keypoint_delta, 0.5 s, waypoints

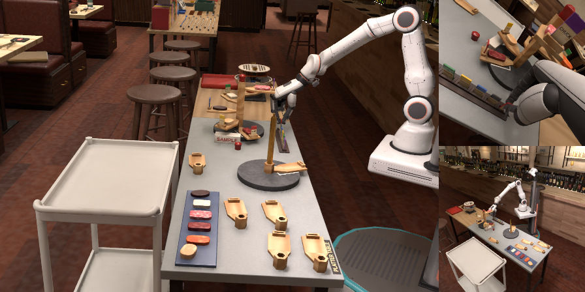R 314 726 2060, 0 100 0, -100 0 2, 0, tips 21 55 176, 23 74 178, 9 62 93, -14 58 83, -30 58 75. Base. Camera 789, 2 39 92, 100 -5 0

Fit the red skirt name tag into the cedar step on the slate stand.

R520491500500500500500501500t502517494i503482493m500502496r499502496l500501498 B500500500
